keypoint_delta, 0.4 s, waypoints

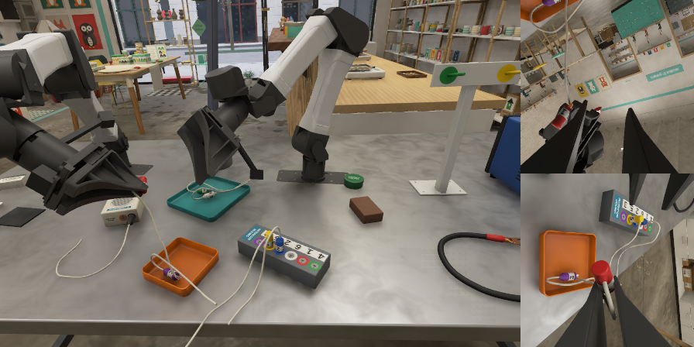R -210 231 410, 75 67 -2, 66 -74 -8, 13. L -106 238 458, -39 19 -90, 68 -61 -42, 36. Camera 1188, -2 46 89, 100 4 0

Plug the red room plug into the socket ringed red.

R477511496532463519511477505 L441519494472438514472443506
